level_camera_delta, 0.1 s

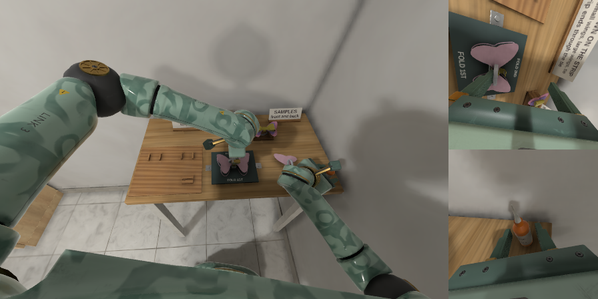R 362 529 290, 81 48 35, 40 1 -92, 48. L 33 483 381, -2 89 46, -5 -46 88, 110. Base. Head 7 53. Camera 560, 0 80 60, 100 0 0

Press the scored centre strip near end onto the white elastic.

L499505505500500500500 B500500500 E499500
